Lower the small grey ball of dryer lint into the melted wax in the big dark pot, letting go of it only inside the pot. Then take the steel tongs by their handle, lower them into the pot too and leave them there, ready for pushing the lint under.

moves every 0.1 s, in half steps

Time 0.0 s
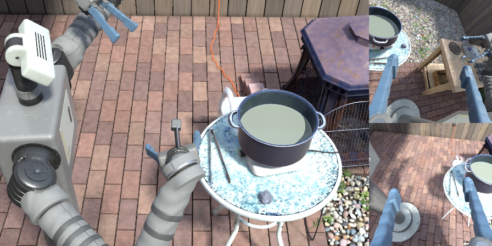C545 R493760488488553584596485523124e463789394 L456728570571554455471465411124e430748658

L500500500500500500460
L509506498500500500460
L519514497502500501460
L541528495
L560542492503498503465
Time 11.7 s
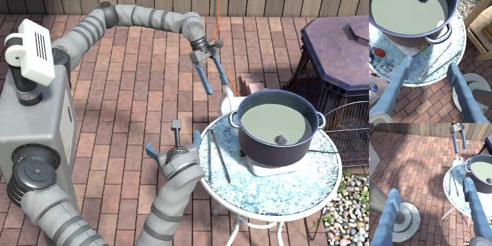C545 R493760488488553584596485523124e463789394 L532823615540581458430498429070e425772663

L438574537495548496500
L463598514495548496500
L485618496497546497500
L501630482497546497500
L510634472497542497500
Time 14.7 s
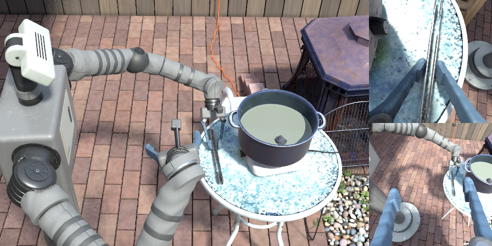C545 R493760488488553584596485523124e463789394 L532891598506577436401500490018e452805635

L500500500500500500491
L500500500500500500491
hold
L500500500500500500494
L500500500500500500494
L500500500500500500494
hold
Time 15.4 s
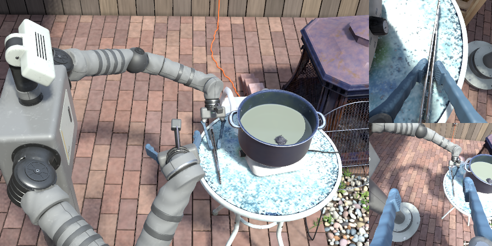C545 R493760488488553584596485523124e463789394 L532891598506577436401500490011e452805635

hold
hold
hold
L500484500500498500500
L498464501
L498434501500494500500
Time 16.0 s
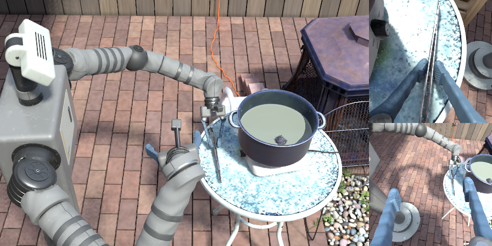C545 R493760488488553584596485523124e463789394 L531888599507577437401500489011e451804637

L494410500498492499500
L493386502498490499500e462436560
L491372502498490499500
L491364502498490501500
L490362499498490501500
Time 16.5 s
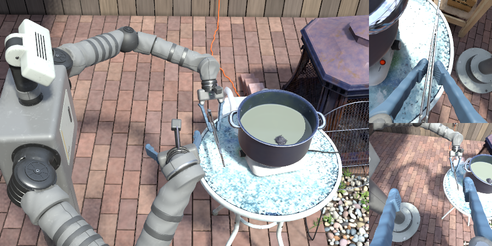C545 R493760488488553584596485523124e463789394 L530862599512577437402500481011e443791650

L491360502498490501500
L491360502498490499500
L495362503499488502500
L499364502501484502500
L512370501505476505500
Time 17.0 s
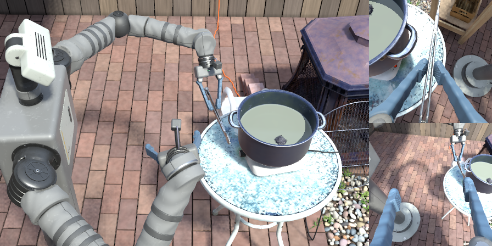C545 R493760488488553584596485523124e463789394 L529833599518577439404500471011e436779657

L524382503508470508500
L536410504511464511500
L546442505513462512500
L555472505517460513500
L559492506517460513500
